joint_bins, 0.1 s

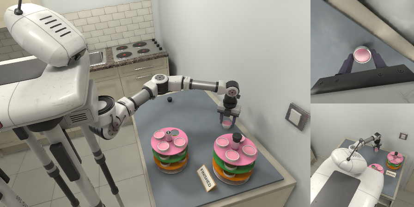R joints -39 93 97 69 84 85 -74, 870 57 51, 0 0 -100, 71 -70 0, 53. Torso joints 686. Base. Camera 363 -662 808, 13 81 -58, 97 -23 -11

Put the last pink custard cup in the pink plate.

128 128 128 128 128 128 128 89 128 128 128 128
